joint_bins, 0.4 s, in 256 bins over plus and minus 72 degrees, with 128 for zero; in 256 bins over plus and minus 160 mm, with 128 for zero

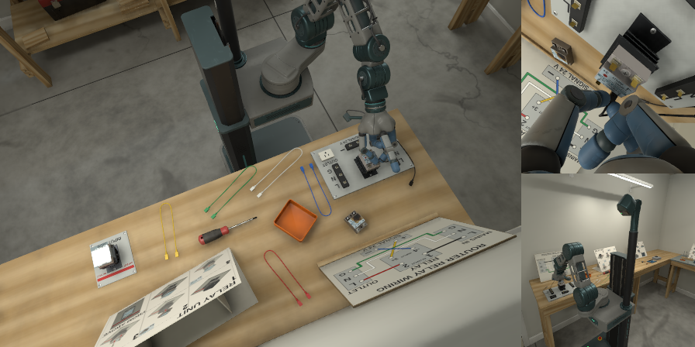R joints -25 107 16 120 13 3 -77, 210 -438 962, -12 -68 -72, 98 -18 0, 1, tips 0 -10 157, -24 0 96, 0 10 155, -126 0 136. Torso joints 573. Base. Camera -241 -755 1996, 8 38 -92, 92 -37 -7

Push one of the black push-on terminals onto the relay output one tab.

128 128 131 129 128 125 129 0 128 128 128 128 128 128 128 128 128 128 128 128 128 128 128 128
